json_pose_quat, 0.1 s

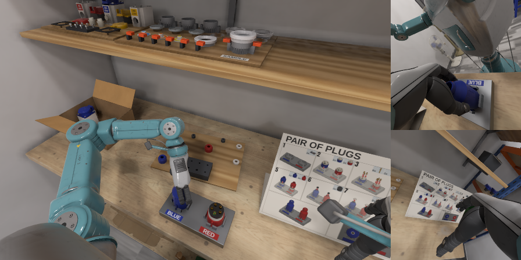R 491 -75 342, 9 11 -99, 99 6 10, 96, tips 15 -12 123, 21 106 124, 4 106 125. L 351 288 100, 0 0 -100, 24 97 0, 56, tips 15 -10 125, 21 -82 125, 3 -81 126. Base. Camera 202 -31 668, 42 64 -65, 84 -55 0
{"right": {"position": [0.491, -0.075, 0.342], "rotation": [0.007, -0.681, -0.729, -0.072], "gripper": 0.096, "thumb": [0.015, -0.012, 0.123], "index": [0.021, 0.106, 0.124], "middle": [0.004, 0.106, 0.125]}, "left": {"position": [0.351, 0.288, 0.100], "rotation": [0.001, 0.119, 0.993, 0.001], "gripper": 0.056, "thumb": [0.015, -0.010, 0.125], "index": [0.021, -0.082, 0.125], "middle": [0.003, -0.081, 0.126]}, "base": [0.000, 0.000, 0.000]}

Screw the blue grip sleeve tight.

{"left": {"position": [0.351, 0.288, 0.119], "gripper": 0.070, "thumb": [0.015, -0.003, 0.124], "index": [0.021, -0.089, 0.125], "middle": [0.003, -0.088, 0.126]}}
